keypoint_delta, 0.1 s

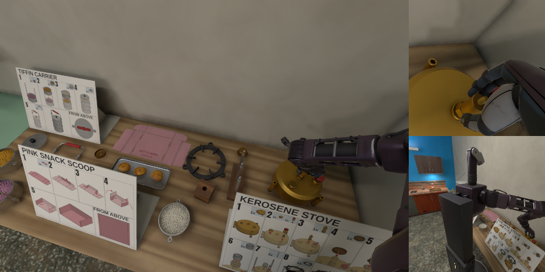R 365 630 330, 0 100 0, 98 0 22, 22, tips 12 22 104, 20 56 105, 6 56 105, -8 34 50, -18 34 45. Base. Camera 757, 0 78 62, 100 0 0

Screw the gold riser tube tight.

R502499499503500482492501522t500500500i500500500m500500500r500500503l500500503
